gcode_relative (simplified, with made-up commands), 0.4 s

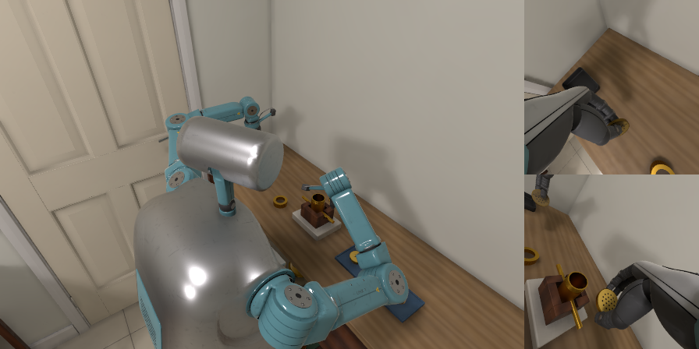R 526 45 991, 16 10 -98, 85 50 19, 43, tips 15 17 125, 21 75 125, 4 75 125. L 513 455 968, 2 -58 -81, -21 -80 57, 3, tips 16 -40 123, 20 -58 124, 4 -58 124. Base. Camera -109 -479 1676, 44 68 -59, 83 -56 -3

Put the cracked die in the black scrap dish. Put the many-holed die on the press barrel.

T1 G91 G1 X3.8 Y38.0 Z1.8 A-4.9 B7.1 C3.0 S28.4
T2 G91 G1 X-5.7 Y96.6 Z-30.4 A-2.9 B-0.8 C23.4 S0.0
